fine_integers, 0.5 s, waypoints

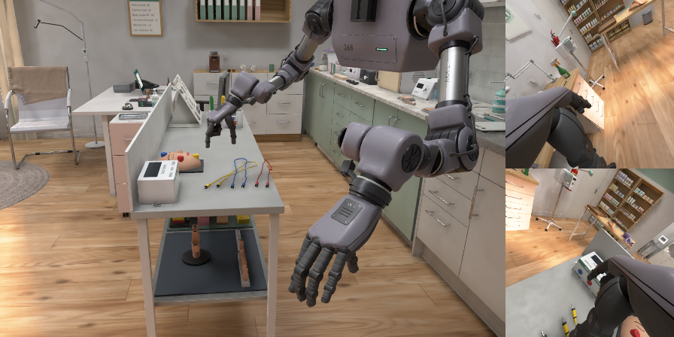R 341 -389 180, 1 2 -100, 99 -13 1, 59, tips 15 -4 124, 25 96 126, 5 43 74, -11 40 66, -27 37 60. L 593 424 184, 0 0 -100, -100 0 0, 96, tips 15 12 123, 26 -105 124, 5 -106 125, -16 -106 122, -40 -102 103. Base. Camera 997 823 559, -52 -79 -33, -84 55 1
34127,-38863,17968,-23524,-20719,-373,5856,1518,-383,12431,2499,9603,12591,500,4342,7399,-1128,3986,6629,-2694,3715,5966,59254,42428,18433,-22228,22197,-16,9600,1502,1197,12309,2592,-10542,12444,500,-10618,12530,-1612,-10634,12168,-3972,-10201,10319,0,0,0

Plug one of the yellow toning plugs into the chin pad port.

34261,-40084,15643,-26451,-16421,-1128,2914,1535,1747,10845,2306,7513,10965,500,4341,7388,-1114,3957,6668,-2660,3715,6028,59252,42449,18419,-22226,22199,-14,9600,1500,1194,12310,2592,-10540,12445,500,-10616,12531,-1612,-10633,12168,-3972,-10201,10319,2,-5,1
